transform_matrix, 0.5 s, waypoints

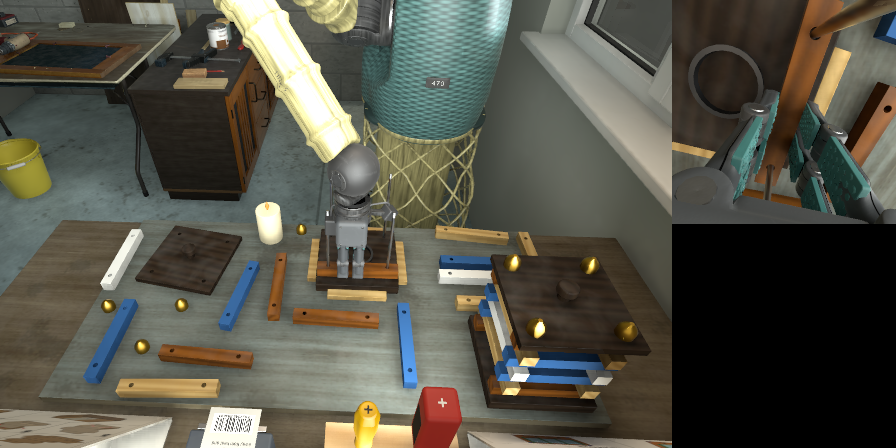R 694 -181 896, -1 0 -100, 100 6 -1, 21. Base. Camera 1261 -150 1514, -74 -8 -67, -11 99 0
matrix: -0.061 0.998 -0.007 0.694 0.998 0.061 0.003 -0.181 0.004 -0.007 -1.000 0.896; gripper: 0.021
base: 0.000 0.000 0.000

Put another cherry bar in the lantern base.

matrix: -0.062 0.998 -0.003 0.693 0.998 0.062 0.000 -0.181 0.000 -0.003 -1.000 0.888; gripper: 0.036
